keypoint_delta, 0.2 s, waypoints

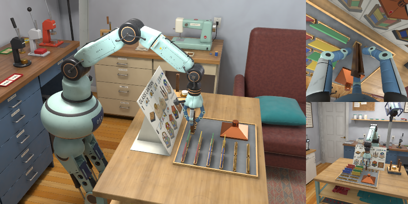R 193 838 1356, 0 100 0, 26 0 97, 32, tips 0 -24 147, 21 11 146, -21 11 146. Base. Camera 1780, 0 48 88, 100 0 0

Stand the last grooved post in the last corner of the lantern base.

R499503499504500506501500498t500501499i501499500m500499500 B500500500
